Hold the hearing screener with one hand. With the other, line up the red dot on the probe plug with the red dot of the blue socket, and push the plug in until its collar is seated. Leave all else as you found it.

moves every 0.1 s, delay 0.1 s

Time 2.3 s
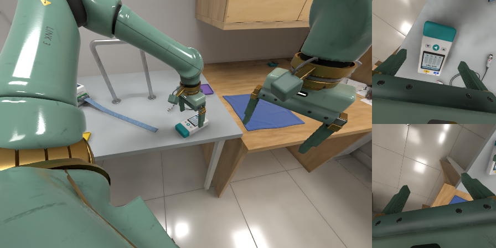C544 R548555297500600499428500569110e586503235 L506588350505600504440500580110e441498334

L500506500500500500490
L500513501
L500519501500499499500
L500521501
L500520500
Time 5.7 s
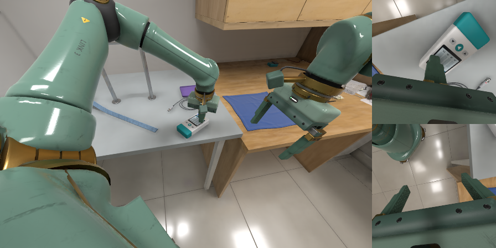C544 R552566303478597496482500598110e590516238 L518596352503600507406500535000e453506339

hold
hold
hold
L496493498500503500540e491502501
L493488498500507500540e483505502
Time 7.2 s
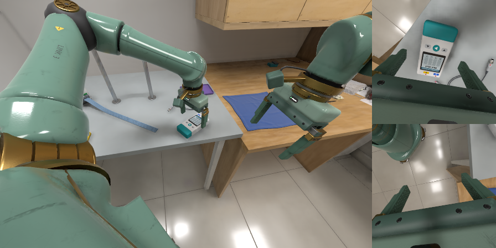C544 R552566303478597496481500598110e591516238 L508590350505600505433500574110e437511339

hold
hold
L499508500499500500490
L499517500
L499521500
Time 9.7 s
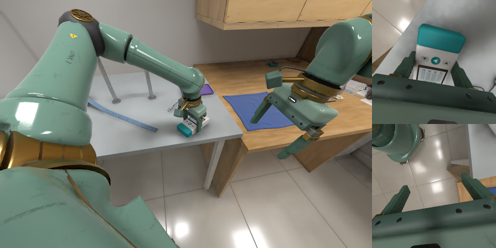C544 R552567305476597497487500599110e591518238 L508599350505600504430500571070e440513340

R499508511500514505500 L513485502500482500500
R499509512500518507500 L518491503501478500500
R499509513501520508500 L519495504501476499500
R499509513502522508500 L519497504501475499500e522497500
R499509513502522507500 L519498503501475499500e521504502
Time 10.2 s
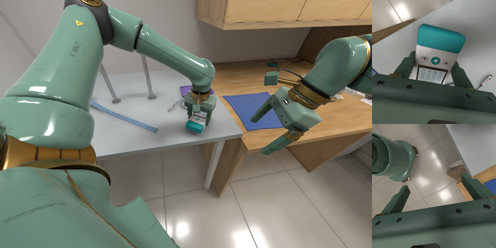C544 R551572312464593508522500598110e593527238 L517595352503600506407500536070e451508339

R499508513502521507500 L519499503501475499500e520508503
R500508513503520507500 L519499503501476499500e517509503
R500507511503517506500 L518501503500478499500e517510503
R500506510503515504500 L517504503500481500500e517511503
R500506510503512503500 L512509502501487500500e512514503
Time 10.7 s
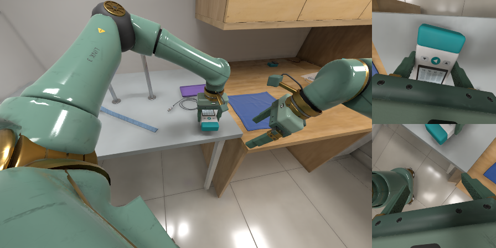C544 R551576318460588524552501585110e596534236 L526596354500600506400500496070e459511340

R500506509503510503500 L507514500501491499500
R500505507502508502500 L503513500
R500503505501505501500 L500509499500499500500
R499501502501502501500 L499504499
hold
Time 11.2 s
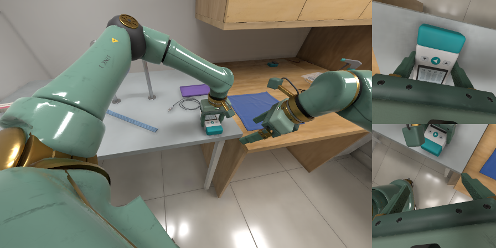C544 R552579323460586533565501576110e597538236 L529603354499600507401500484070e465516342

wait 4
R499499499
hold
hold
hold
R499499499500500500490 L500500499500500500528
hold
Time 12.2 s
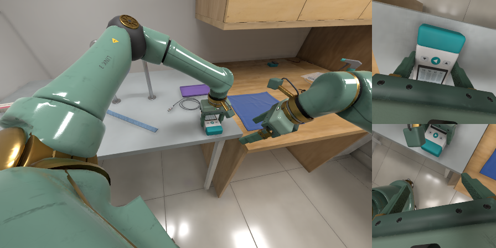C544 R551579322460585533565500576110e597538235 L529603354499600507401500484070e465517342

hold
hold
L499494500
L497485501
R497499504501502500500 L494476503500501500500
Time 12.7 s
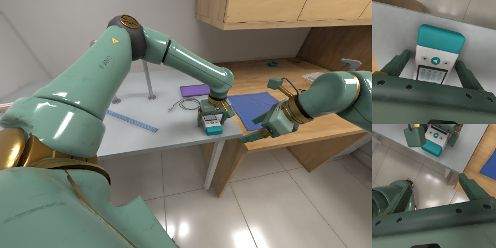C544 R551579322460585533565500576100e597538235 L529601355499600507401500484098e464515341

R492500511501504501500 L490469506499503500500
R487502519502508502500 L481471512496508500460e473497501
R483502527503512503500 L468479521493513500460
R479502532505516504500 L458488527491517500460
R478502535506520504500 L455494529489520501464
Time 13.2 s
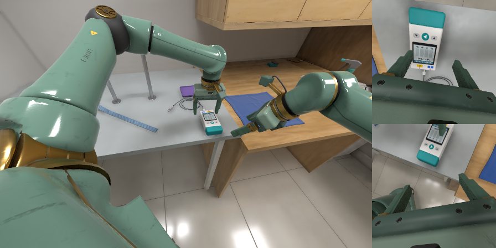C544 R546580331462583540573501568100e592540240 L520588361500600501400500496069e453513342

R480503536507523504500 L454498529489521502500
R480504535508523503500 L454499529489521503500e487516502
R480504533508521503500 L457501528491519503500
R482505531507519502500 L462505525493516503500
R484507527506515501500 L469508520495512503500
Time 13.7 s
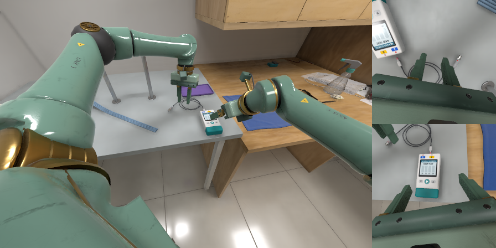C544 R535582350476575562594500535100e579544250 L496587377495598483406501534033e442521343

R487509522505512501500 L475510516496509503500
R490510517504509500500 L481511513498506503500
R492509513 L486509510499503502500
R495506508501502500500 L491506506
hold
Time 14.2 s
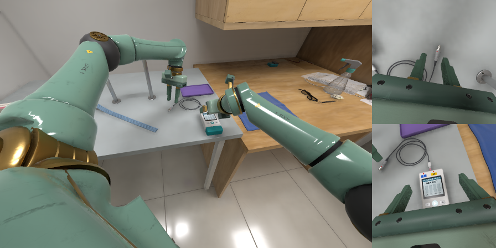C544 R528587362488570570599500516100e564547257 L482593386488597477412500548033e444526344

R499499500
R500499499
hold
R499503499 L499502500
R497508499 L498507500
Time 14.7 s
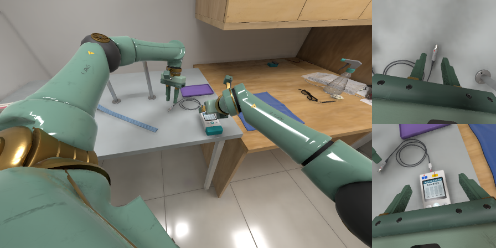C544 R528588362489570571599500515100e563548257 L482593386488597477412500548033e443526344

R496514500 L498513500
R496520500 L498516499
R496521499501500500500 L499515499
R498519499 L499512500
R499514499 L499509500
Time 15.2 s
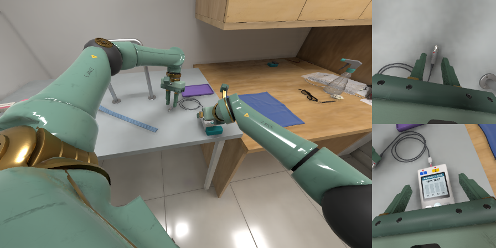C544 R526596362489569571599500515100e561552257 L481600386488597477412500548033e444529344

R499510499 L500507499
R500506499 L500504499
hold
hold
R500499500500500500460 L500499500500500500468
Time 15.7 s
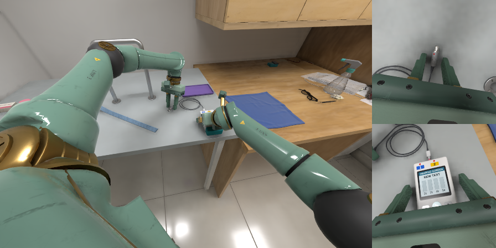C544 R526601362489569571599500516100e560556256 L481604386488597477412500548033e444530345

R500499500500500500460
R499500499500500500460
R500500499500500500490
R500500499500500500490
R500500500500500500490
hold
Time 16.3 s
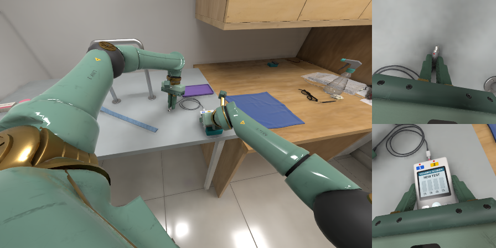C544 R526601362489569571599500516070e560556256 L481604387488597477412500548011e445530345

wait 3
R500496499 L502492499
R500492499 L505484498500499499500e497496499
R500487498500499501500 L511479495499494496500
R500485495501498502500 L518479494498489493500
R502487491501498504500 L527483494497485490500
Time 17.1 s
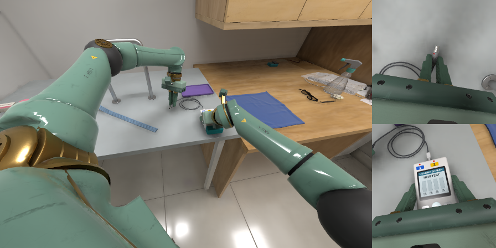C544 R526598362487569571599501517070e563554256 L485597385493597476409504542011e443527344

R505491487501497505500 L532489494497482488500
R505495487501497504500 L534493495498481486500
R504497489501497503500 L533495495499481486500
R502497491500498502500 L532497496501481486500
R502497493500499502500 L532497496502481486500
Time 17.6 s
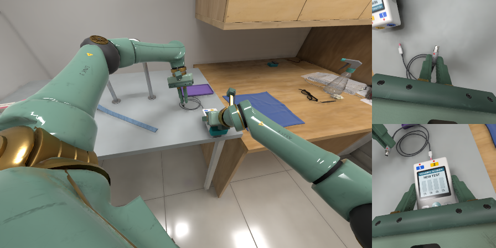C544 R528595356479567572597507521070e573555251 L502592383524594475404527509011e441527344

R501498496 L530497495502483488500
L528498494502486490500
L523500490502489492500
L517502487502492494500e489505498
L510502487e493504499
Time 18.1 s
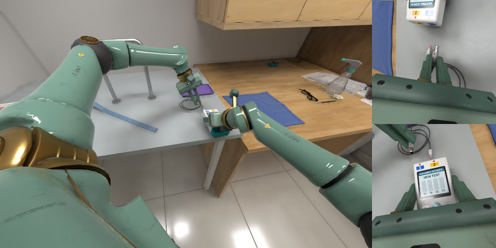C544 R529595355478566572597509522070e574555251 L517592379546588488411544485011e435528343

L504503489
L501502493500500499500
hold
hold
hold
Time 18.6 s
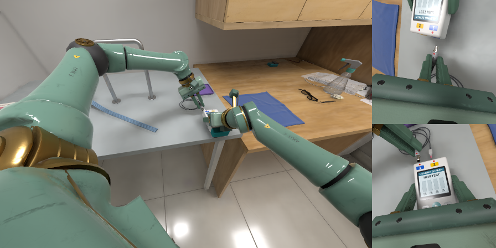C544 R529595355478566572597509522070e574555251 L519593376548587489413546483011e434528343

L502500497
L504500495499500500500
L505499494
L504499495499500500500
L503499495
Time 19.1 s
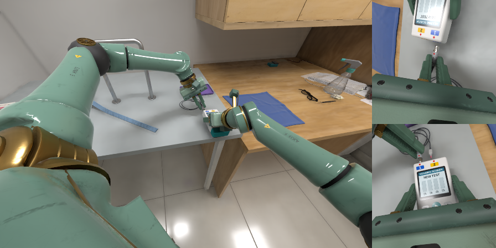C544 R529595355478566572597509522070e574555251 L521593374548587488413546482011e435528343

L501499496
L500499497
hold
L500499499
hold
L500500499
hold
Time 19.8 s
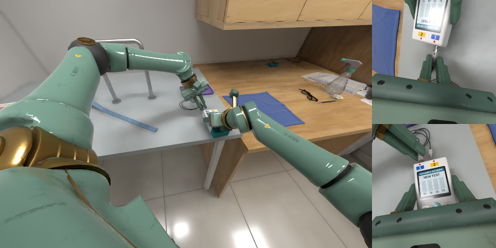C544 R529595355478566572597509522070e574555251 L522593373548587488413546482011e435528343

L499499499
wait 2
L500499498
L501499497499500500500
L501499496
hold
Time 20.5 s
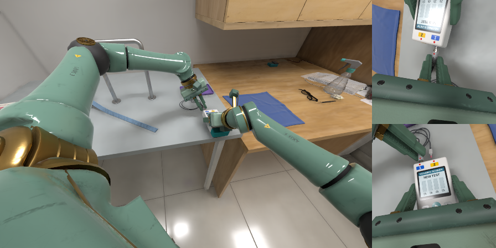C544 R529595354478566571597509522070e574555251 L522593372548587487413545482011e435528343

L500499497
hold
hold
L501499496
L501499494
L501499492499500499500
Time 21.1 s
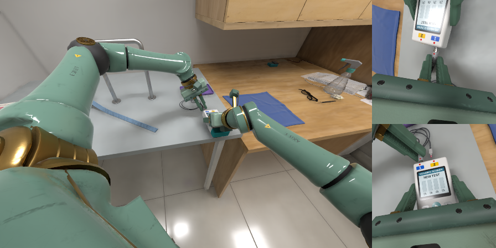C544 R529595354478567571597509522070e575555250 L522593371548587488413545482011e435527343

L502499491
L502499490
L502499490
L502499490
L502500492498501500500
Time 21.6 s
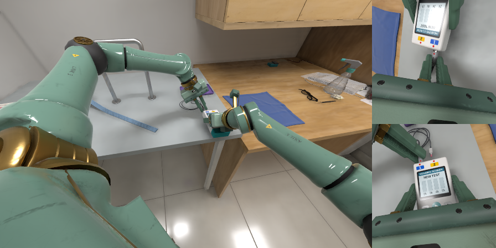C544 R529595354477567571597509523070e575555250 L522593370549587488413546481011e434527343

L502500493
hold
L501499497
L500499501500502500500
L500500503
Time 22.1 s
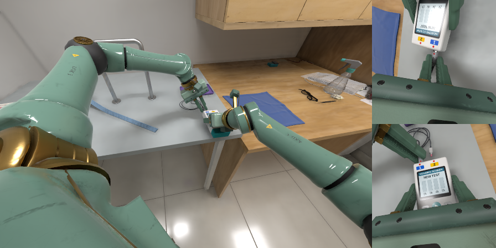C544 R529595354477567571597509523070e575555250 L522593369548587488413546481011e434527343

L499500503
L499499502501500500500
hold
hold
hold
